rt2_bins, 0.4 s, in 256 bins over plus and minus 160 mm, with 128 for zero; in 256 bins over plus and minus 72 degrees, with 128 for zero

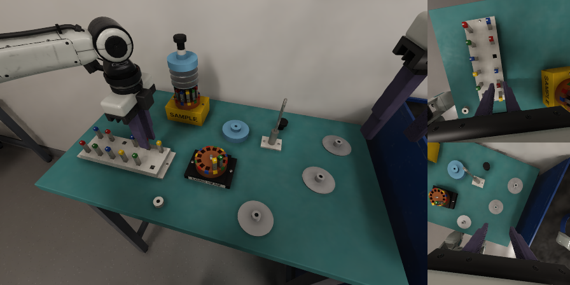R 404 -269 228, 0 0 -100, 0 -100 0, 60. L 497 217 60, 0 0 -100, 98 -20 0, 24. Base. Head 5 49. Camera 148 6 463, 66 5 -75, 8 -100 0

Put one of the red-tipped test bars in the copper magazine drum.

0 128 128 128 128 128 128 135 128 128 129 128 128 128 255 128 128 128 128 128
